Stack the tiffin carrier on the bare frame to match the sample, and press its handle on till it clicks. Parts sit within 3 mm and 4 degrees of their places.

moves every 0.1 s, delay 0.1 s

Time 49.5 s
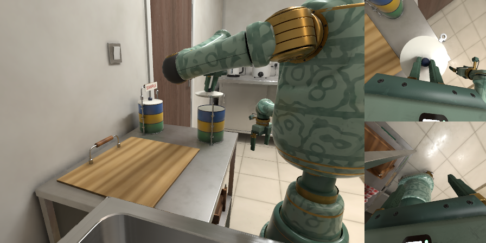C518 R602623510499600500581501559110e653570458 L531543492486594531592501538021e496513419

L506501501
L502500500
L501500500
hold
hold
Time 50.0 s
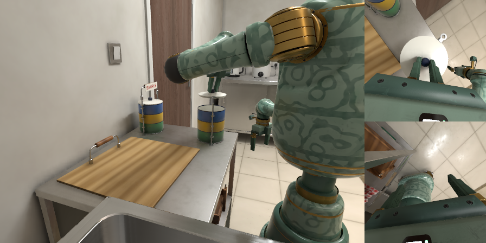C518 R602623510499600500581501559110e653570458 L533544493486594531592501538021e497514422

L500506500501499499500
L499512500502499499500
L499512499
L500509499
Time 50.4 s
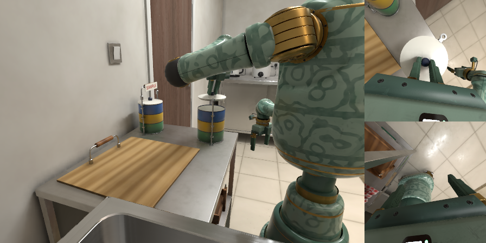C518 R602623510499600500581501559110e653570458 L533548493487594533592499539021e498516421

L500508499
L500508499
L500510499
L500513500
